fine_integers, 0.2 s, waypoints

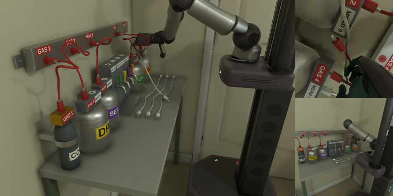R 631 -262 247, 49 -83 -26, 86 51 0, 11, tips 17 28 107, 18 65 107, 6 44 74, -10 40 66, -22 40 59. Base. Camera 250 1084 508, 22 -88 -41, -97 -24 0
63112,-26163,24746,9411,16498,-7211,1142,1746,2796,10662,1763,6517,10718,625,4359,7438,-986,4030,6643,-2154,3954,5918,0,0,0

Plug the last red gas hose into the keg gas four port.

62978,-26240,24737,9421,16493,-7216,1202,1750,2787,10663,1740,6572,10769,618,4401,7442,-992,4065,6708,-2128,3945,5845,-3,2,0
